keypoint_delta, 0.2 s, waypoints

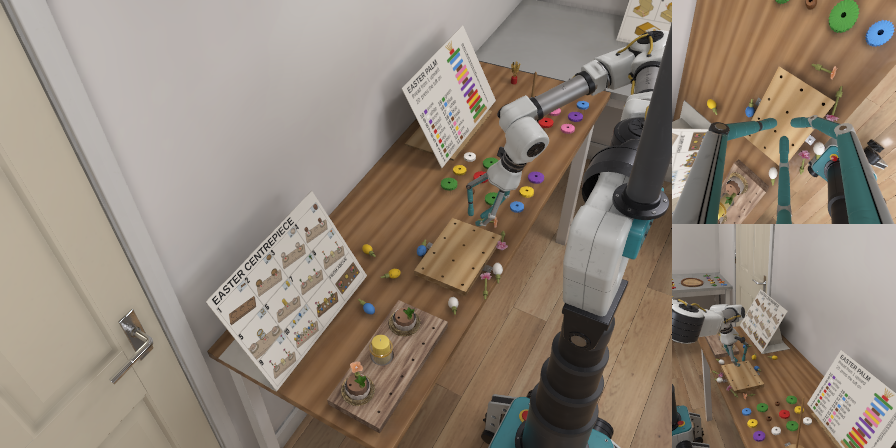R 261 1252 1244, -34 94 8, 78 33 -53, 25, tips 0 -19 200, 16 9 200, -16 10 200. Base. Camera 1388, -7 70 71, 100 10 0

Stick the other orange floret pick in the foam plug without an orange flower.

R553526540485488518492500521t500500500i500500500m500500500 B500500500
